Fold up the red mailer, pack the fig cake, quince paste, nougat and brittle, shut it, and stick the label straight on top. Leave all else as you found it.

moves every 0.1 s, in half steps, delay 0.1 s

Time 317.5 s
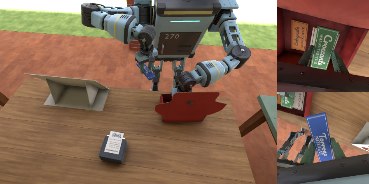C552 R509652404501600498414500449041e440589441 L561698378500600500400500499049e630630409

R501548470500464502500 L500558500
R501548470500464500500 L500534500
R501550470500466500500 L500516500
R501550470500466500500 L500506502500500500512
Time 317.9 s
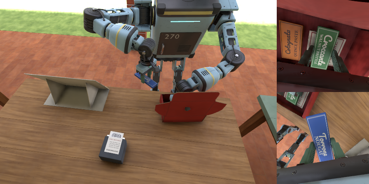C552 R509665396501600498434499425041e444595434 L561712378500600500400500499049e628638411

R501548470500464500500
R501546470500466500500
R502526482500480500500
hold
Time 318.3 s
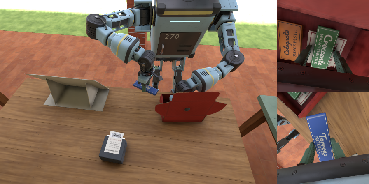C552 R509675390501600499455500411041e447599430 L561712378500600500400500499061e628638411

R500498500
L500500500
L500494500
L500458500
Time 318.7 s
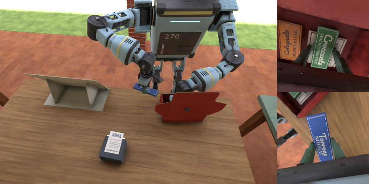C552 R510675390501600499456500410041e447599430 L561712378500600500400500499061e628638411

R506500499 L502418500e515452487
R541508492500490500500 L502400500e516442485
R578518484500480502500e564498446 L510406501e521450490
R595522479500476502500e580502440 L542434504e547466495
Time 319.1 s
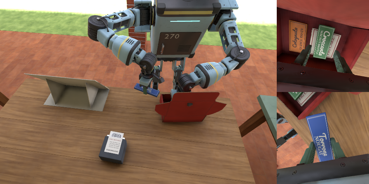C552 R513676389501600499458500409041e450599428 L561697378500600499400500499061e630629409

R597518478500476500500e580508448 L574458505e574476501
R596520481500476500500e581514452 L591480511e590488509
R594518481498474500500e585516458 L595492512e593494517
R593518479500474500500e586518464 L597500512e590496523
